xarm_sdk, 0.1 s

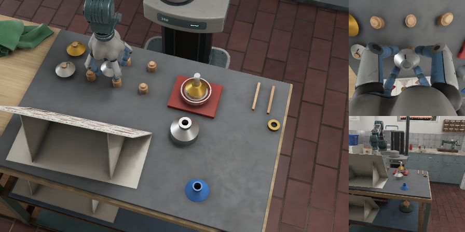R 443 -126 103, 0 -1 -100, 76 65 0, 62, tips 0 -40 157, 40 0 157, 0 41 157, -41 0 157. Base. Camera 1201 277 1238, -48 -12 -87, -25 97 0
arm.set_servo_cartesian([443.0, -125.7, 103.1, -179.9, 0.3, 130.5])
arm.set_gripper_position(329)
arm.move_thumb(0.0, -40.1, 156.9)
arm.move_index(40.3, 0.0, 157.1)
arm.move_middle(0.0, 40.9, 157.3)
arm.move_ring(-40.8, 0.0, 157.0)
base.move(0.0, 0.0, 0.0)

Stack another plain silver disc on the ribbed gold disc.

arm.set_servo_cartesian([441.2, -72.6, 120.0, -180.1, -0.1, 129.0])
arm.set_gripper_position(249)
arm.move_thumb(0.0, -33.3, 155.6)
arm.move_index(30.9, 0.0, 154.4)
arm.move_middle(0.0, 30.6, 154.3)
arm.move_ring(-31.4, 0.0, 154.1)
base.move(0.1, 0.0, 0.0)
